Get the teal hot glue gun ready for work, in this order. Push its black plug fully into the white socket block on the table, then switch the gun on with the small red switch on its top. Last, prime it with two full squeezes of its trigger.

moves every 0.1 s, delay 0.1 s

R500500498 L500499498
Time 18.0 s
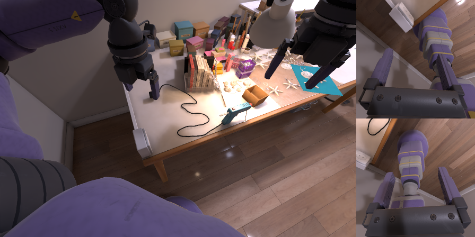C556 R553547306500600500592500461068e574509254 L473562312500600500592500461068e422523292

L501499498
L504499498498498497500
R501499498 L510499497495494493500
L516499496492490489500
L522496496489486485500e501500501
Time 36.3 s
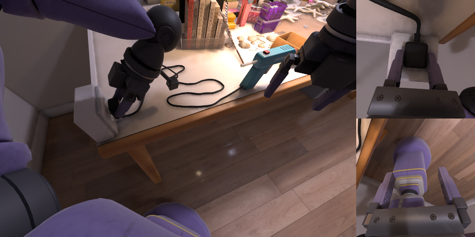C556 R546546291500600500592500461068e575520248 L460560297439575475537500407035e437504292

R496498497 L496499498500500500500
hold
hold
R502501500 L496499497
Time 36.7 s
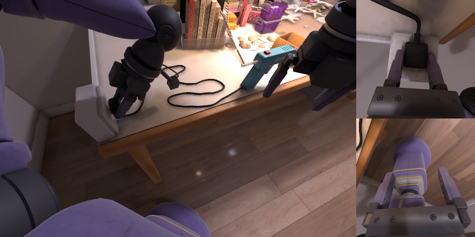C556 R546545290500600500592500462068e575520249 L461560298439576476537500407035e439504292

hold
L496500497500500500500
L497500498
hold
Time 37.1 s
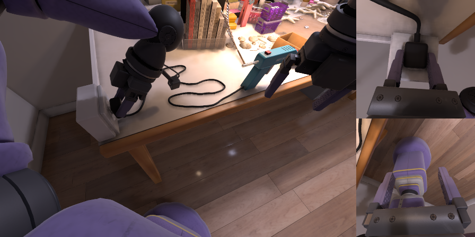C556 R547545291500600500592500461068e576520248 L462560298439576476537500407035e439504292

L498500499
L499500500
hold
L497501499499500500500
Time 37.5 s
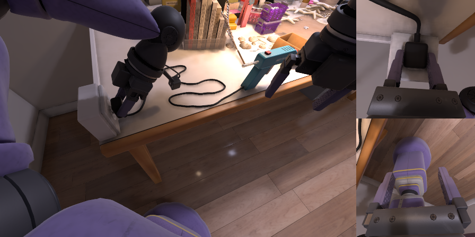C556 R547546291500600500592500461068e577520249 L462560299439575475537500407035e441504293

L495502498499499501500
L493502497499499501500
L491502496
L490502496499500501500
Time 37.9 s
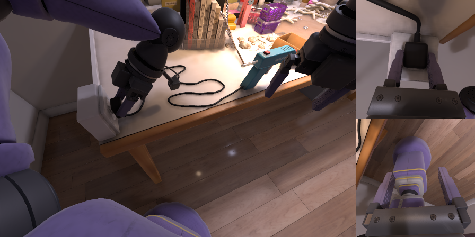C556 R547546291500600500592500461068e576521249 L461560299438574474538500407035e440504294

R497498498 L489503495
R497498498 L489503496
L491502496
R497499499
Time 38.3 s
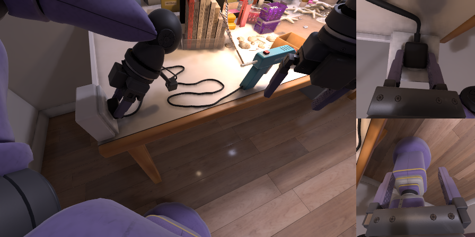C556 R546546291500600500592500461068e575520249 L460560298437573474538500407035e438505293

hold
hold
L497501498500500499500
L502500501
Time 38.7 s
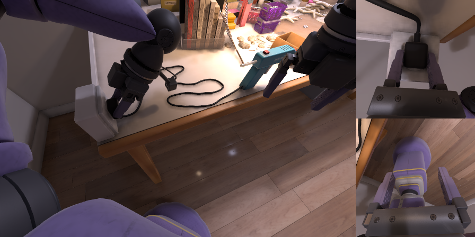C556 R546546291500600500592500461068e575520249 L459560298437573474538500407035e438504293

L503500501500500498500
hold
hold
hold
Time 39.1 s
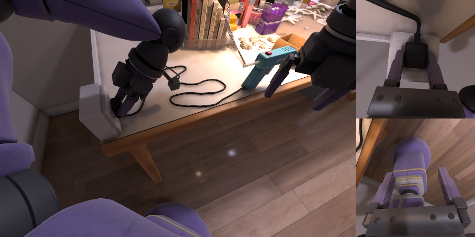C556 R547545291500600500592500461068e577521249 L462560299438574474538499407035e441505294

R500492502502507502492e499494500 L503500501500500499523
R499483506503514505477e498486497 Le504502502
R498477510504521508500e497480496
R497475511505526509475e496477495
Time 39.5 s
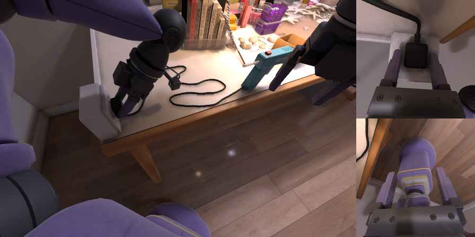C556 R547542293496600502587504452053e577517249 L462560299438574474538499407049e442505294

R497481512505528509500e496485498
R498489514503529510483e496494502
R499495515501529510500
R500498515500529509485
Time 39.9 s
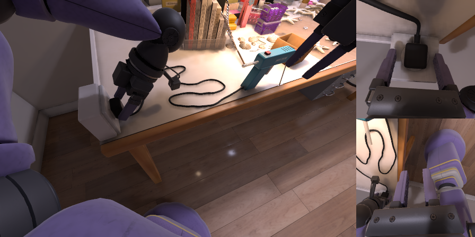C556 R546534299485598512558518421014e575510247 L462560299438574474538499407058e441505294

R500499515500529509500
R501500514500527509500
R501500508500516505500 Le506495499
R500500501501505502500 Le509490497
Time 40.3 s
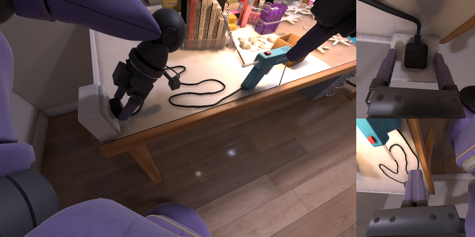C556 R546534307478596519515523404000e574511249 L462560299438574474538499407058e441505294

R500499500501504501500 L502497499501501500510e511489497
R500499506500513504500 L509488502e514491498
R500499513500524508500 L516479506500500500500e518492499
R501499516500528510500 L523471509
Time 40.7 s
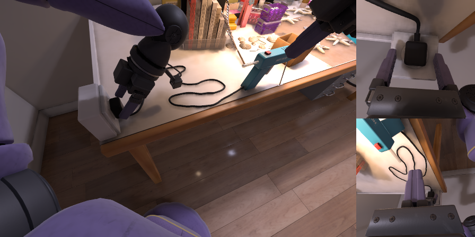C556 R546533309477595522501523403000e574511249 L464558300438574475537499407058e445500292

R502499516499529510500 L525469509
R502499516499529510500 L515481504
R502499516500529509500 L504494500
R501499516500529509500
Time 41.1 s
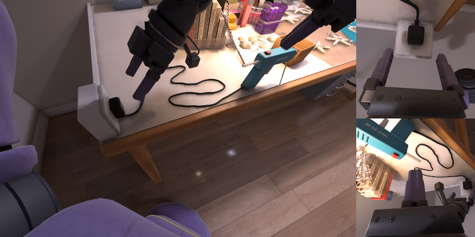C556 R547533317474591532455518412000e572511251 L472547303438574474538499407068e453496291

R502500516500529510500
R503501516500529510500
R503501515500527509500
R502502511500521507500
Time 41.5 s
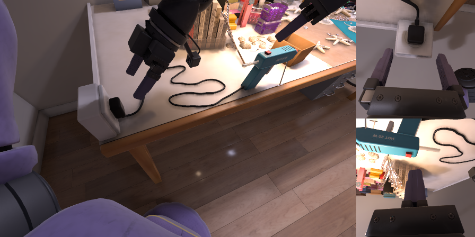C556 R548533325477588542419507441000e570511253 L473547303438574474537499407068e453496291

R501502507500515505500
hold
R499499499
R499499498500500500500
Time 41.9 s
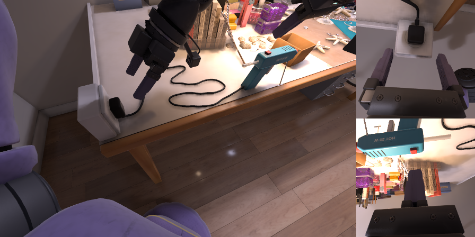C556 R549534329481587546408500461000e568511254 L473547303438574474537499407068e453496291

hold
R500502498
R501511499
R502519500500501500500
R502517500
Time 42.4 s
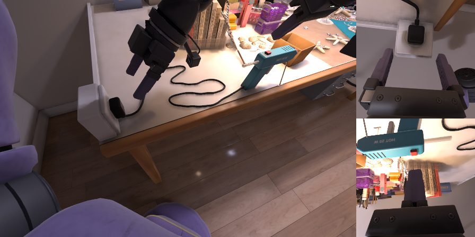C556 R549536329481587546408500462000e569512254 L473547303438574474537499407068e453496291

R500512498
R499509498
R500508498
R500505498
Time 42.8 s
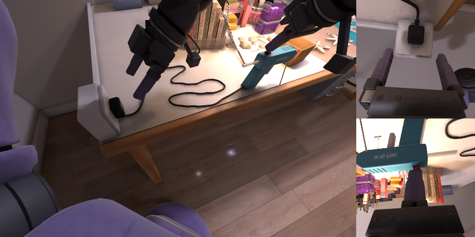C556 R550543329481587546407500462000e570515254 L473547303438574474537499407068e453496291

hold
hold
hold
R500496499
R501488497500500500512
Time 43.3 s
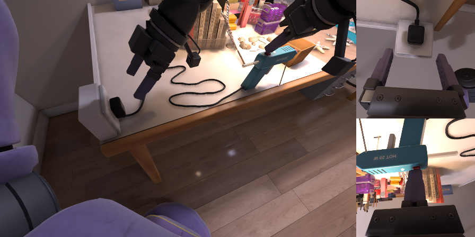C556 R550543330481586547407500462000e571516254 L473547304438574474537499407068e453496292

R505486491503500502500e506493492
R509489484506500504537e517498483
R511498484509501506500e523511479
R511506487512501508540e525520476
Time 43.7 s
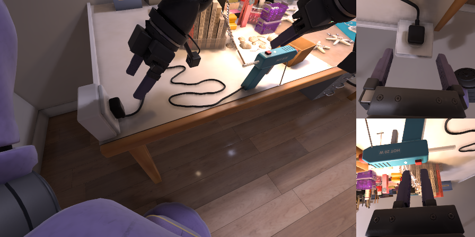C556 R552538326479584550407499462022e575514249 L473547303438574474537499407068e453496291

R510510490513501509500e521521477
R508512492513501509517e517520478
R505514495513501509500
R503516498513501509500
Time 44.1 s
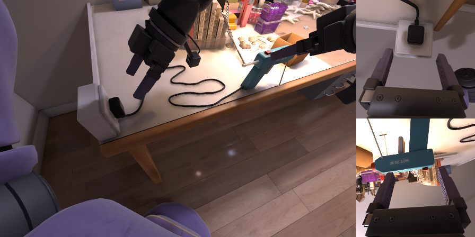C556 R556542322470569566407494464067e585522237 L473547303438574474538499407068e453496291

R500519501513501509500
R498520503513501509500
R496521504513501509500
R496519504512501508500
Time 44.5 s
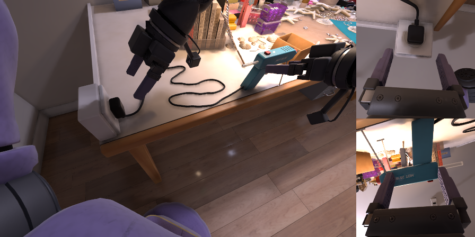C556 R557551323463549579408488463067e588532231 L473547303438574474537499407068e453496291

R497511502507500505500
hold
hold
R498499499
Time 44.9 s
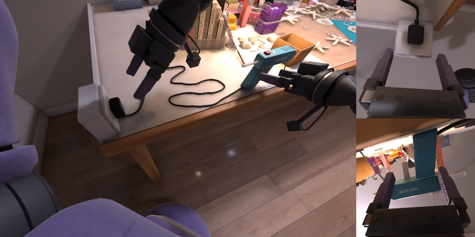C556 R557557325459537584409485462067e588538230 L473547303438574474537499407068e453496291

R498500500
R496501502500501500500
R493502505
R492503507
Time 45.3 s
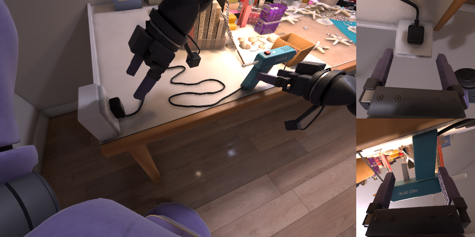C556 R556557326460537584408485463067e588538230 L473547303438574474537499407068e453496291

R493503508
R495502507
R495502506
R496502505
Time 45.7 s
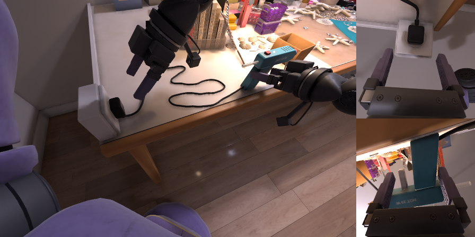C556 R554559330460537584408485463067e586539234 L473547303438574474537499407068e453496291

R496502504
R496501503
R497501502
R498500501
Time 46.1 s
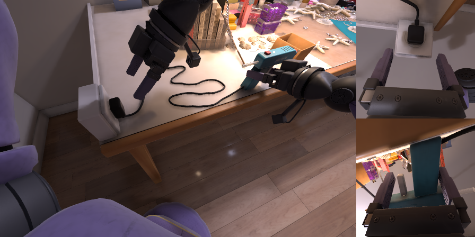C556 R552560332460537584408485463067e585539237 L473547303438574474537499407068e453496291

R498499499
hold
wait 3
R498498498
R497498497
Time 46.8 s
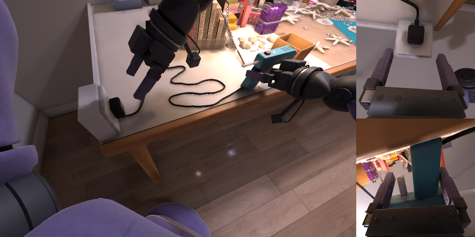C556 R552560332460537584408485463067e585539237 L473547303438574474537499407068e453496291

hold
hold
hold
hold
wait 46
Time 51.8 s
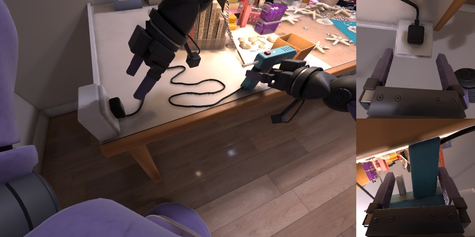C556 R552560332460537584408485463067e585539237 L473547303438574474537499407068e453496291

hold
hold
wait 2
R496499497500500500481
R494499497500500500472
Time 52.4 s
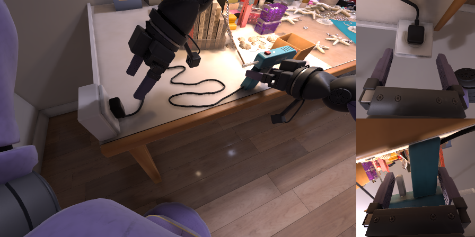C556 R552560332460537584408485463067e585539237 L473547303438574474537499407068e453496291

hold
R497498498
hold
R498499498
hold
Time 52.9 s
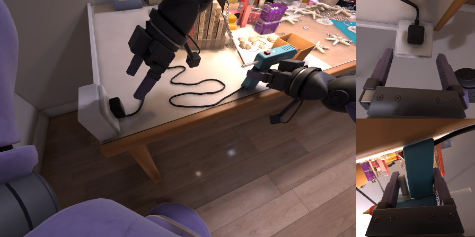C556 R551560332460537584408485463049e585539237 L473547303438574474537499407068e453496291

hold
R500499499500500499511
R502499500500500499519
hold
R500499499
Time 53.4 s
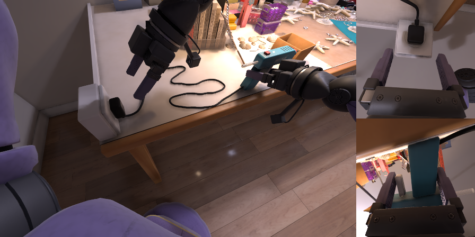C556 R552560332460537584408485463067e585539237 L473547303438574474537499407068e453496291

hold
hold
hold
R498499498501500500481
R496499497
